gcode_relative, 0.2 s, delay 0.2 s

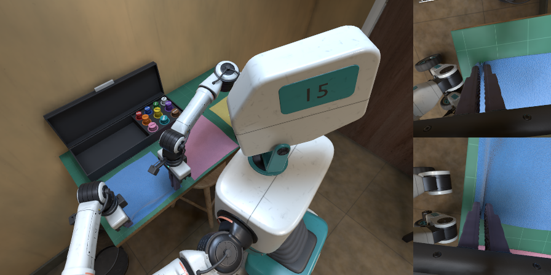R 346 98 795, 2 9 -100, 98 -20 0, 9. L 388 304 795, -2 -9 -100, 98 -20 0, 8. Base. Camera -20 366 1646, 38 -48 -79, -80 -60 -2

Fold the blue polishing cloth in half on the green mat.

T1 G91 G1 X7.6 Y-2.3 Z12.9 A0.0 B0.0 C0.0 S2.6
T2 G91 G1 X7.3 Y-1.8 Z13.0 A0.0 B0.0 C0.0 S5.3
